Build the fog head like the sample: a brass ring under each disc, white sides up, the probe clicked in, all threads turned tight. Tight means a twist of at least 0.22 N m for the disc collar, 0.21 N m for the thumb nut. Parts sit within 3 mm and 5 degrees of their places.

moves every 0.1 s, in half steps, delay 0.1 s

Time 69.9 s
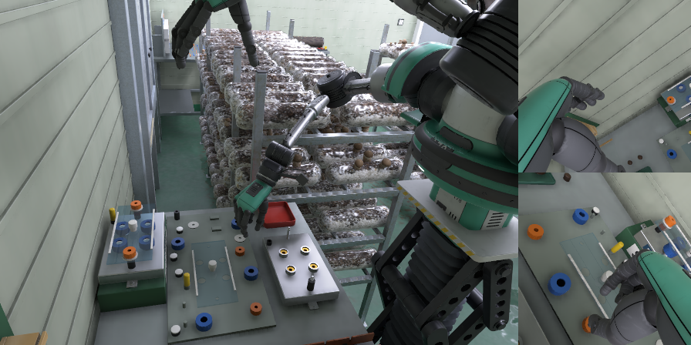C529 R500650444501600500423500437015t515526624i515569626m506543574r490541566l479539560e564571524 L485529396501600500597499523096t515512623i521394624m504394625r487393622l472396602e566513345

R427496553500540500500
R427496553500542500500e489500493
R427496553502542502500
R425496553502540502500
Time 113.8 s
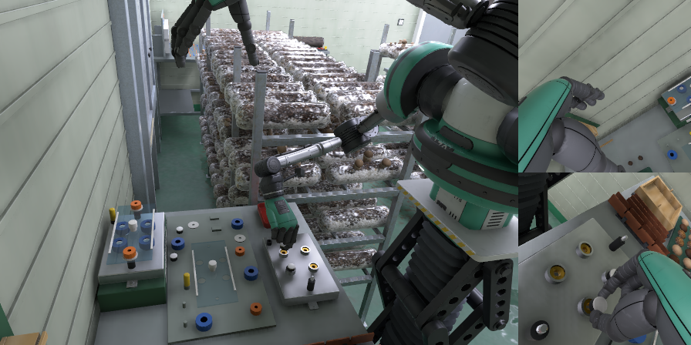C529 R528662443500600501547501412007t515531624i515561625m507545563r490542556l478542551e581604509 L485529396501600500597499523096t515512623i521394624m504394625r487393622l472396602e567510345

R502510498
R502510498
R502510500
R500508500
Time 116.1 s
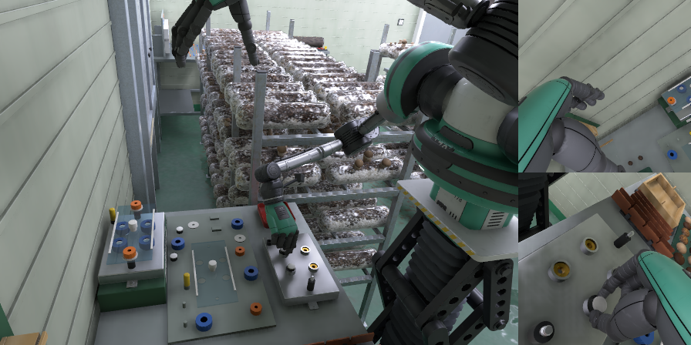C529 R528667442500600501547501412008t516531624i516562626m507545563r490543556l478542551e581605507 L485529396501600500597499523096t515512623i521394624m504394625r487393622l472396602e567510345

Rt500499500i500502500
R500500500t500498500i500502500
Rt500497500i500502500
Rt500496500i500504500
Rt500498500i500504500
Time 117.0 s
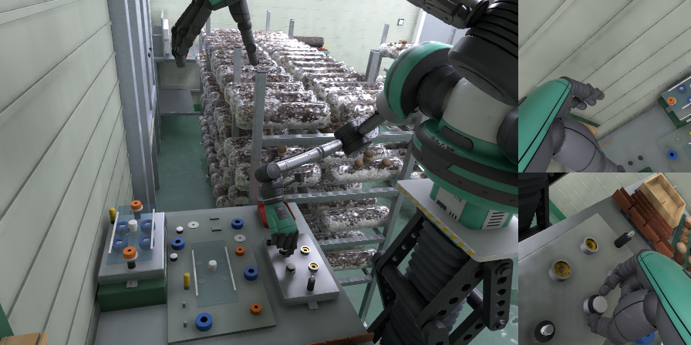C529 R528666442500600501547501412015t515526624i516568626m507544567r490542559l478540553e581605508 L485529396501600500597499523096t515512623i521394624m504394625r487393622l472396602e567510345

R502478500498520500500m500499506
R502468500500530500500r500500502l500500502
R502458500500538500500
R500446500500540500500m500501501r500500502l501500502
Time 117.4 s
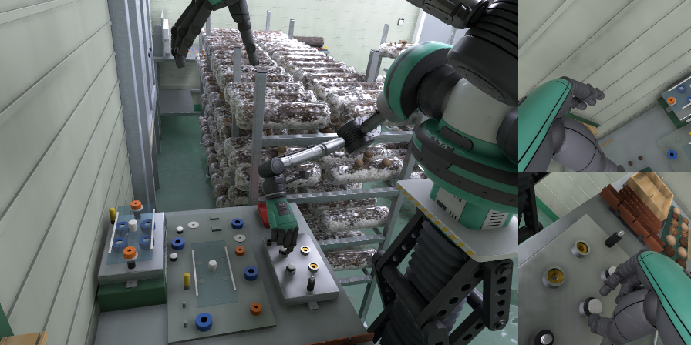C529 R528660442499600500528500404014t515526624i515568626m507543573r490541562l478540557e586604512 L485529396501600500597499523096t515512623i521394624m504394625r487393622l472396602e567510345

R498440502500540500500r500500502
R492440503500540500500l500500502
R481446506500542498500r500500502
R468454510500542498500
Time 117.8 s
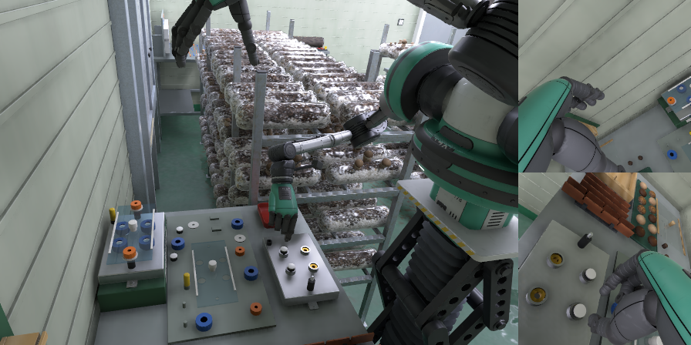C529 R527649443499600500503500400015t515526624i515568626m507544574r490541564l478540558e590601516 L485529396501600500597499523096t515512623i521394624m504394625r487393622l472396602e567510345

R456464515500540500500r500499501
R449476518500540500500r500499501l501499501
R443486519500540500500
R441494519500542500500e496514483
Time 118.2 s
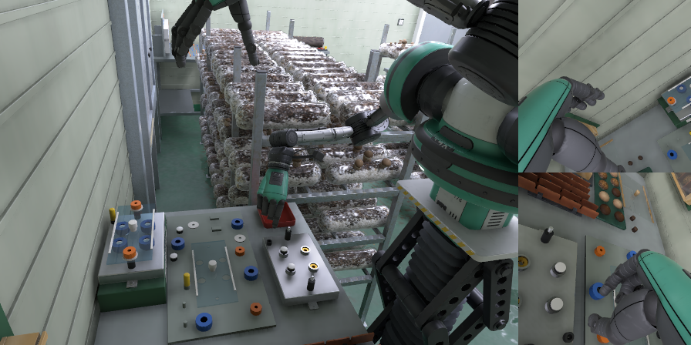C529 R516643447500600501470501405015t515526624i515568626m507544574r490540566l479539560e590601516 L485529396501600500597499523096t515512623i521394624m504394625r487393622l472396602e567510345

R441500517500542500500
R441504519500540500500
R441506519500540502500
R441508519500540502500
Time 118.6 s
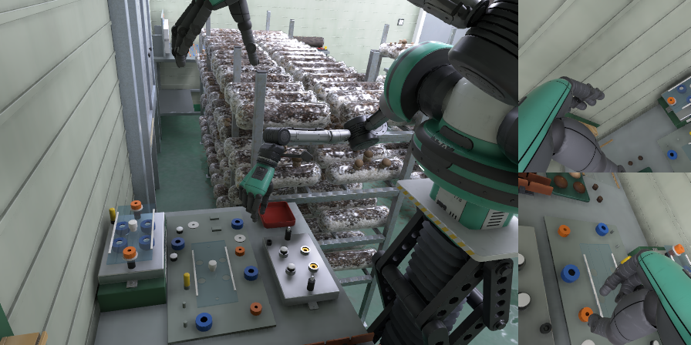C529 R504643451500600500443500418015t515526624i515568626m507544574r490540566l479539560e588604512 L485529396501600500597499523096t515512623i521394624m504394625r487393622l472396602e567510345

R443512517500542502500
R443514517500542500500
R443514517500540500500
R443516519502540500500
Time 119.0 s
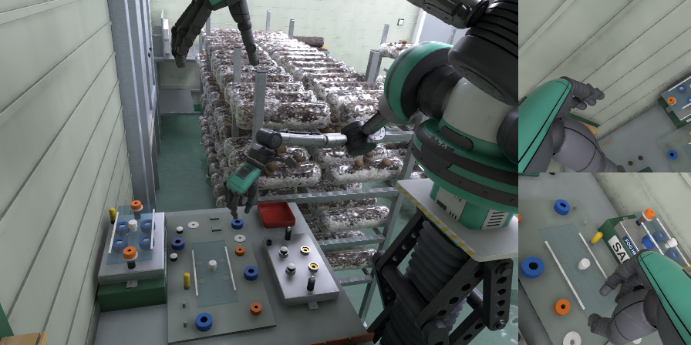C529 R493646454501600500424500435015t515526624i515568626m507544574r490540566l479539560e584607506 L485529396501600500597499523096t515512623i521394624m504394625r487393622l472396602e567510345

R445518519502540502500
R445518517500540502500
R445520517500542500500
R445522517500542500500
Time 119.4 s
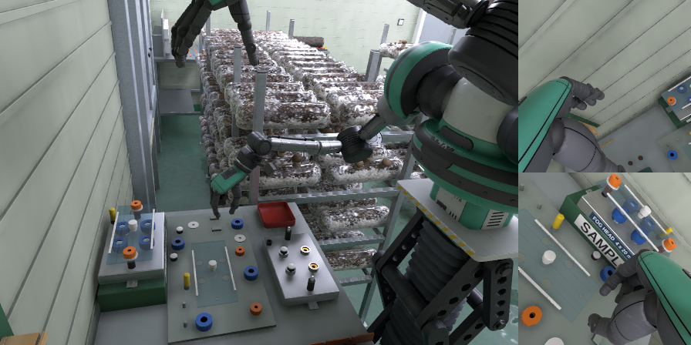C529 R481649458500600500408500460015t515526624i515568626m507544574r490540566l479539560e580610499 L485529396501600500597499523096t515512623i521394624m504394625r487393622l472396602e567510345

R445522517502540500500
R445522517502540502500
R446524515500542502500
R446526515500542500500
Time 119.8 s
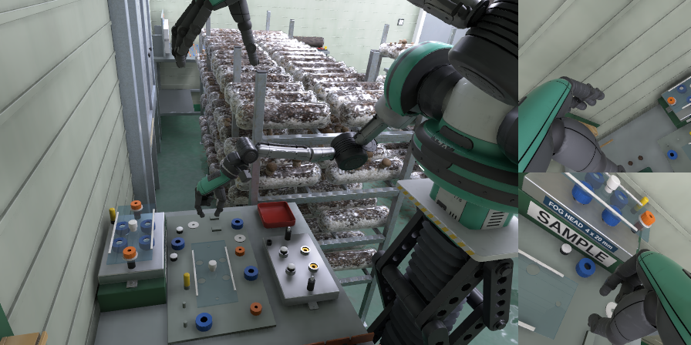C529 R469655462500600500400500493015t515526624i515568626m507544574r490540566l479539560e573611490 L485529396501600500597499523096t515512623i521394624m504394625r487393622l472396602e567510345

R447526518502540500500
R447528518502540500500
R447530518500542500500
R447530518500542502500
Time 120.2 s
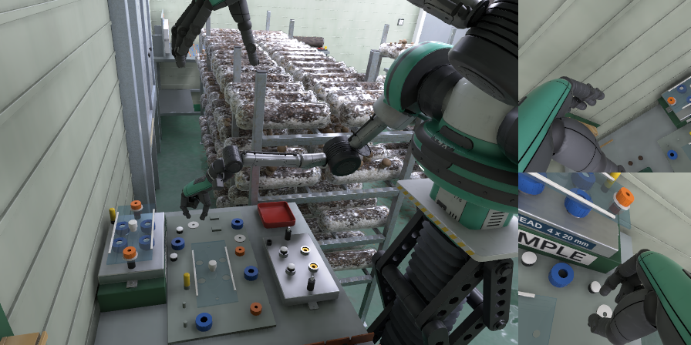C529 R459660465501600500402501518015t515526624i515568626m507544574r490540566l479539560e564609480 L485529396501600500597499523096t515512623i521394624m504394625r487393622l472396602e567510345

R454532516502542502500
R462530511502540500500
R471526508500538500500
R481522506500530500500
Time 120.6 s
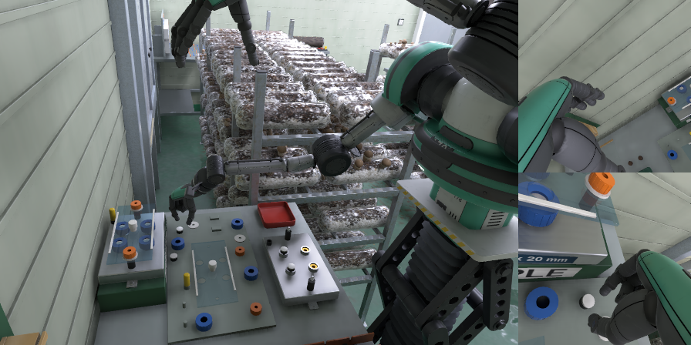C529 R450667468501600500411501546015t515526624i515568626m507544574r490540566l479539560e554603471 L485529396501600500597499523096t515512623i521394624m504394625r487393622l472396602e567510345

R491518505502520500500
R498508502502510500500
hold
hold
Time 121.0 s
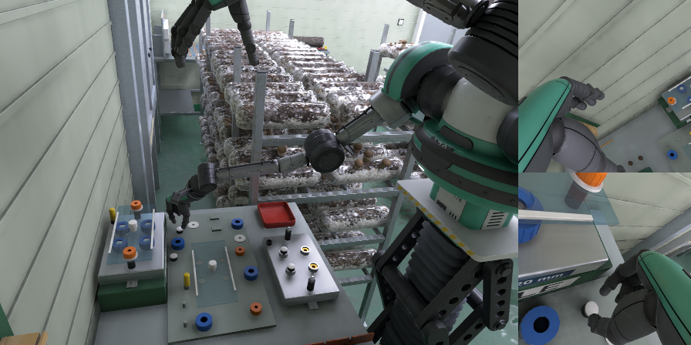C529 R448670469500600500418500557015t515526624i515568626m507544574r490540566l479539560e551600468 L485529396501600500597499523096t515512623i521394624m504394625r487393622l472396602e567510345

R502510496500516500500
R505520495500530500500
R503520494500526502500
R500516498500516502500
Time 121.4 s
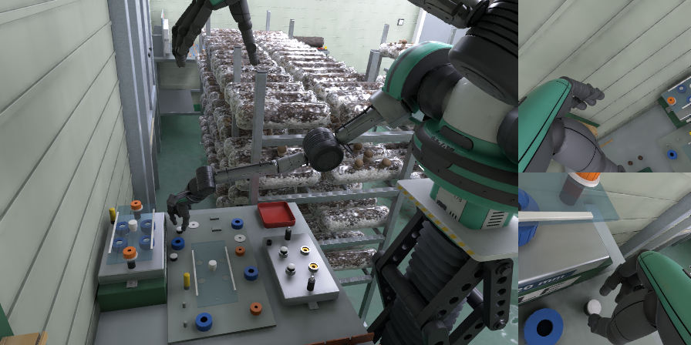C529 R449672468500600500426500567015t515526624i515568626m507544574r490540566l479539560e547596464 L485529396501600500597499523096t515512623i521394624m504394625r487393622l472396602e567510345

R500510500
hold
hold
hold
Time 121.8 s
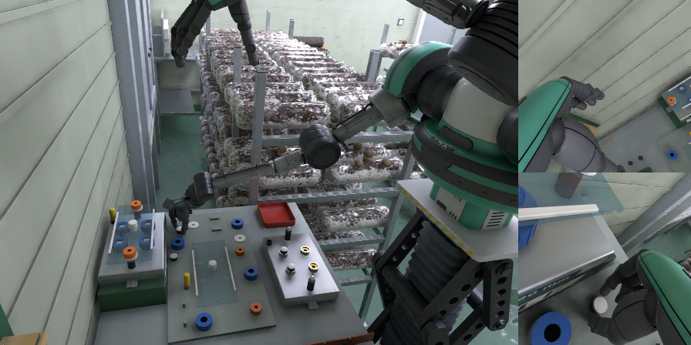C529 R449674468499600500429500570015t515526624i515568626m507544574r490540566l479539560e546595463 L485529396501600500597499523096t515512623i521394624m504394625r487393622l472396602e567510345

Rt500503500i500496500
Rt499505500i500494500
Rt500505500i501493500
Rt500505500i501493500
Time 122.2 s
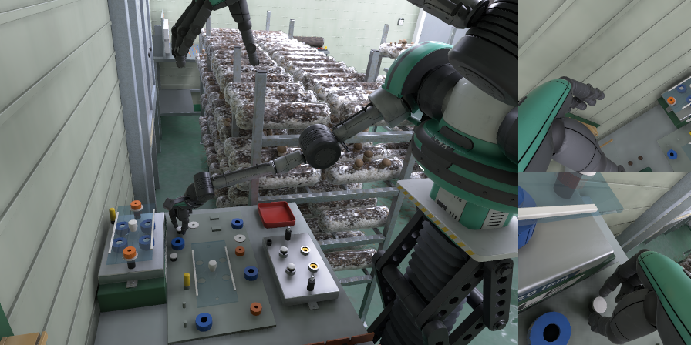C529 R449674468499600500429500570009t515530625i515563626m507544574r490540566l479539560e546595463 L485529396501600500597499523096t515512623i521394624m504394625r487393622l472396602e567510345

Rt500502499i500496499
Rt501506498i501493497m500500499r500500499l500501499
Rt501510497i501489496m500500497r500500497l500500497
Rt501513496i502489496l501500497
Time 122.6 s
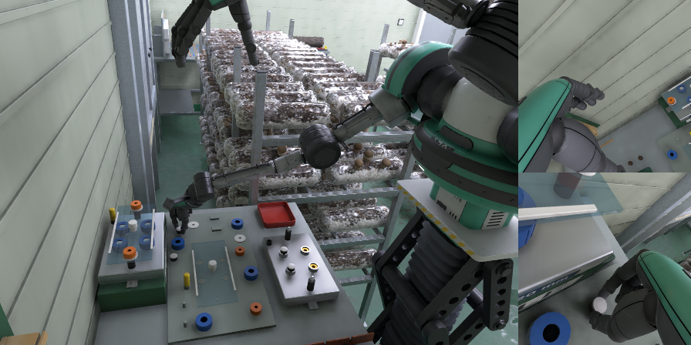C529 R449674468499600500429500570007t515530624i515561625m507544573r490540565l479539559e546595463 L485529396501600500597499523096t515512623i521394624m504394625r487393622l472396602e567510345

R500498498m500500497r500500497l501500497
R502486498500494500500t501512497m500500497r500500497l501501497
R508476497500488500500m500500497
R527470493500480500500m500500497r500500497l500500498
